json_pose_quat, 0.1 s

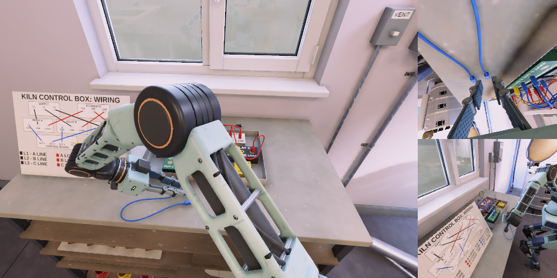R 409 280 44, 27 -69 -67, 93 37 0, 26. Base. Camera 5 142 588, 77 6 -63, 8 -100 0
{"arm": {"position": [0.409, 0.280, 0.044], "rotation": [0.337, 0.515, 0.754, -0.229], "gripper": 0.026}, "base": [0.000, 0.000, 0.000]}

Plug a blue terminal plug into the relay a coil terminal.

{"arm": {"position": [0.412, 0.272, 0.033], "rotation": [0.337, 0.517, 0.752, -0.232]}}
